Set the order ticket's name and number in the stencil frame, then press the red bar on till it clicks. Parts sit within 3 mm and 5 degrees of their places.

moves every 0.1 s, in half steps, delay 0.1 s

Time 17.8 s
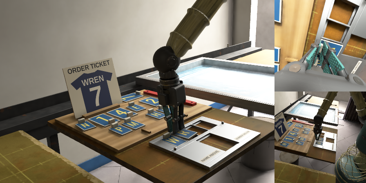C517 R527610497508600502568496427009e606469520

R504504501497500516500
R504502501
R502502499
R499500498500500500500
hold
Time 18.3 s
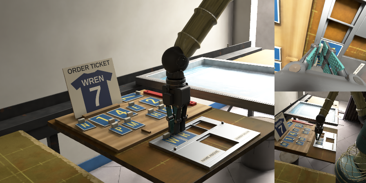C517 R528611497500600500568500427009e608468521

R502500499500500500518
hold
R500500500
hold
hold
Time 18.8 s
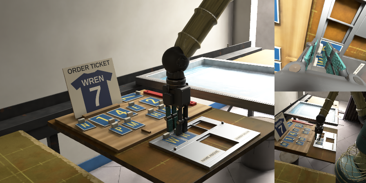C517 R528611497500600500568500427027e608468521

R500494500
R498486501500498500500
R496470508500490500500
R491456518500478500500
R483454531500462500500
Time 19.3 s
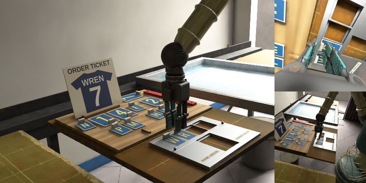C517 R527605499500600500574500433027e612467525

R474462542500446500500
R468480552500434500500
R466494557500426500500
R466500559500424500500
R466500559500424500500
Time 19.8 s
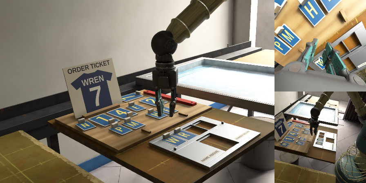C517 R519600513500600500599500490027e617479543

R466500557500424500500
R464500558500424500500
R465502560500424500500
R466500559500422500500
R466500559500422500500
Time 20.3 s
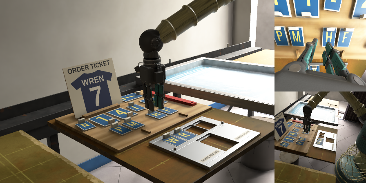C517 R509600529500600500581500559027e616495557

R466500557501424502500
R466502557501424502500
R466500557500424500500
R465500560500422500500
R465500560500422500500
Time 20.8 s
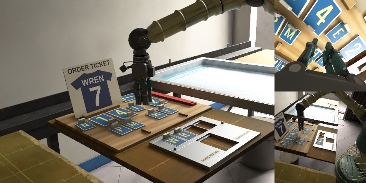C517 R499600545500600500520500598027e613508563

R466500559501424502500
R466500557501424502500
R468500552500428500500
R471500547500436500500
R476500537501450502500
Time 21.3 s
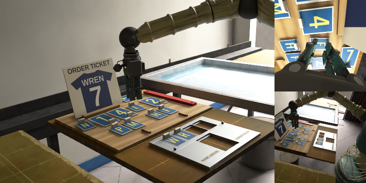C517 R490600561501600499454501589027e608519565

R485498524501466502500
R493498511503482501500
R497498503502492499500
hold
hold
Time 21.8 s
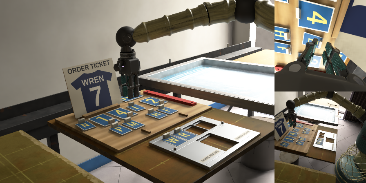C517 R488600565501600500439500579027e606521565

hold
hold
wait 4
R499506498
R501516497
R502532499
